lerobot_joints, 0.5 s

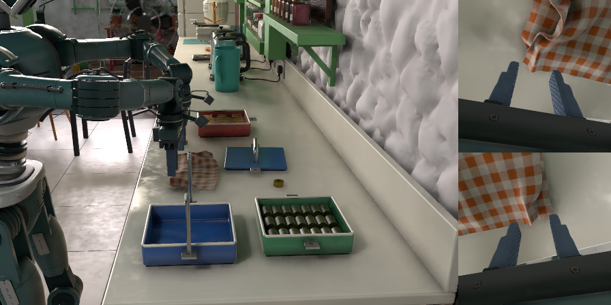R joints 92 31 -100 101 -90 81 -106, 449 -105 52, 0 -1 -100, -8 -100 1, 38. L joints 92 28 -99 95 -90 82 -117, 465 91 53, 0 1 -100, -8 -100 -1, 41. Torso joints 505. Base. Camera 526 -1328 534, 5 94 -34, 100 -6 0
{"right_j1.pos": 92.5, "right_j2.pos": 31.1, "right_j3.pos": -100.5, "right_j4.pos": 100.8, "right_j5.pos": -90.0, "right_j6.pos": 81.4, "right_j7.pos": -105.8, "right_grip.pos": 35, "left_j1.pos": 91.7, "left_j2.pos": 27.6, "left_j3.pos": -99.3, "left_j4.pos": 95.5, "left_j5.pos": -89.7, "left_j6.pos": 82.1, "left_j7.pos": -117.0, "left_grip.pos": 38, "t1.pos": 505.5, "forward.pos": 0.0, "left.pos": 0.0, "turn_left.pos": 0.0}

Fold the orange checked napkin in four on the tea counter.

{"right_j1.pos": 97.4, "right_j2.pos": 22.9, "right_j3.pos": -95.7, "right_j4.pos": 95.8, "right_j5.pos": -83.8, "right_j6.pos": 87.4, "right_j7.pos": -102.9, "right_grip.pos": 55, "left_j1.pos": 102.1, "left_j2.pos": 38.2, "left_j3.pos": -94.9, "left_j4.pos": 99.0, "left_j5.pos": -80.8, "left_j6.pos": 91.7, "left_j7.pos": -123.9, "left_grip.pos": 98, "t1.pos": 505.7, "forward.pos": 0.0, "left.pos": 0.0, "turn_left.pos": 0.0}
